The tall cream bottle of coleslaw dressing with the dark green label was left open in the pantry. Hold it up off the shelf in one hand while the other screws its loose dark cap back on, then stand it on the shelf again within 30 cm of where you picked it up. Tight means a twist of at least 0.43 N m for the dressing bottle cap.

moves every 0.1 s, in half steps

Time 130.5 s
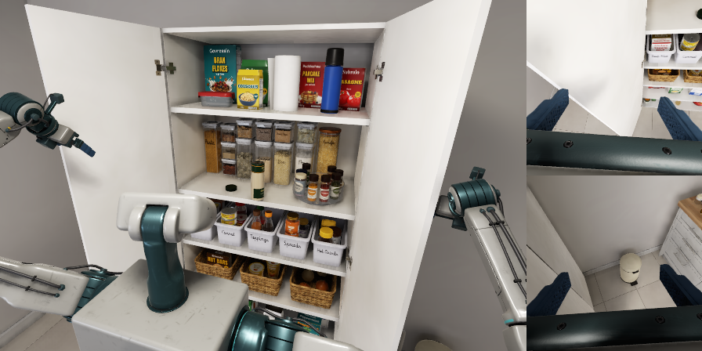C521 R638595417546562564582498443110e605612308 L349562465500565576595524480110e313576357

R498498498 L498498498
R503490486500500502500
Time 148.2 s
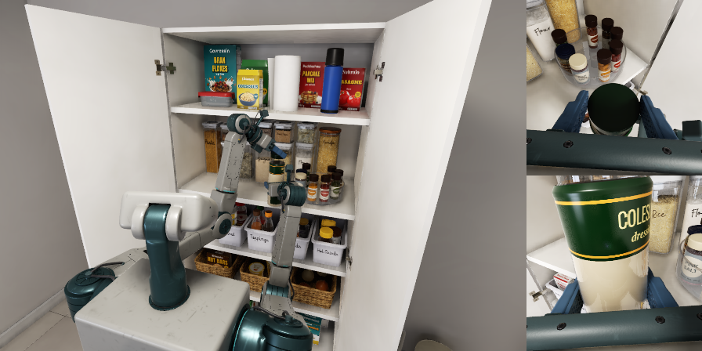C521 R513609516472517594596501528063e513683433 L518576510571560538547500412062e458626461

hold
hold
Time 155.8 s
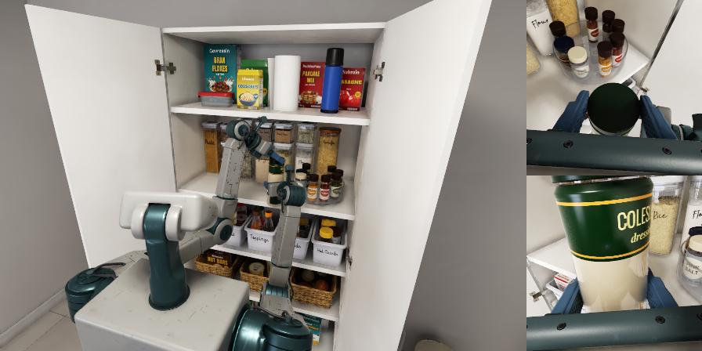C521 R512609516472517594596500529063e513683433 L517582510571560538547500412061e459632461

R494496494500484500500 L500496494500510500500
R490496494500470500500 L500498492500522500500
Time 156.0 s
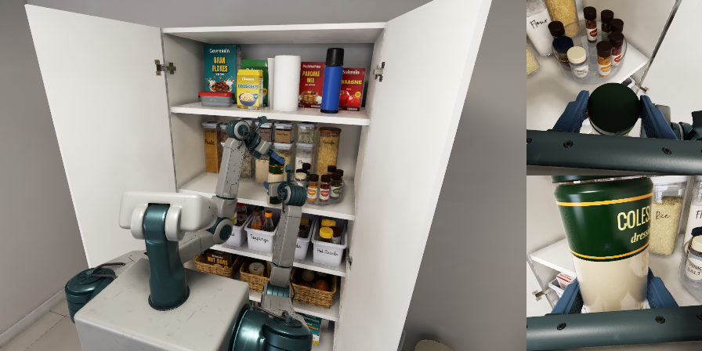C521 R512609516467517593594501533063e514683433 L517582510571560536544500410061e459632461

R490496492500460498500 L502498492500530500500
R490496492500456498500 L502498492500534500500
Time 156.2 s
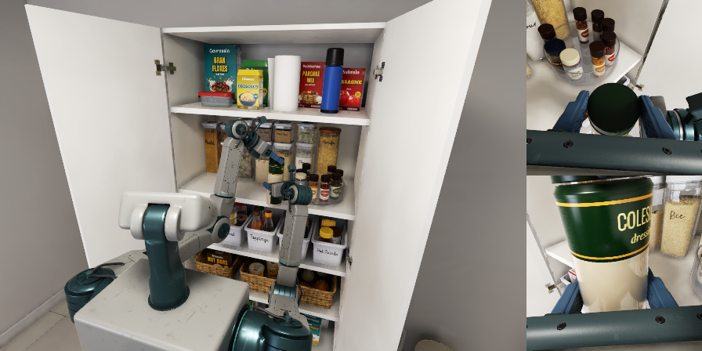C521 R511609515456517588590501544063e520682433 L517582510574560529536501407061e457631463

R488494491500454498500 L502496492498534500500
R487494489500454500500 L500496492498534498500
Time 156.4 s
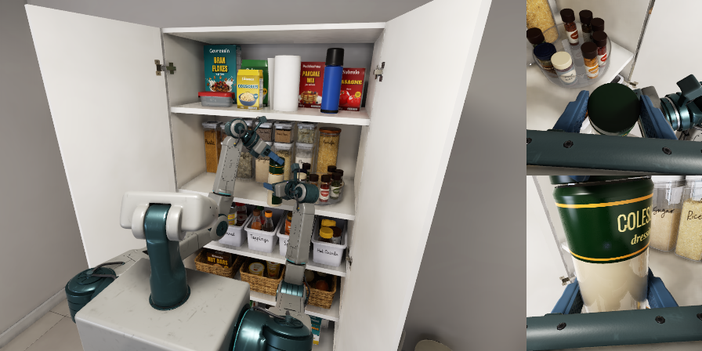C521 R510609515444518581583501556063e527681433 L517582510577561521526501403061e455630464

R487494487502456500500 L498496490498534498500
R487492487502456500500 L496496490498534498500
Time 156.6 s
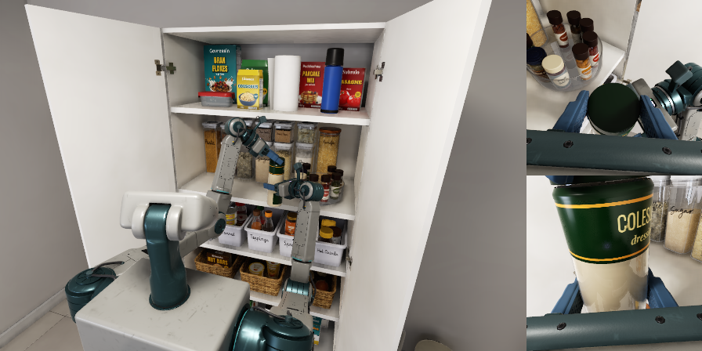C521 R510609514434518573574500567063e532679433 L517582509579560513516500401061e453629466

R487494487502456500500 L496496492498532498500
R489494486502456500500 L498496494498532498500
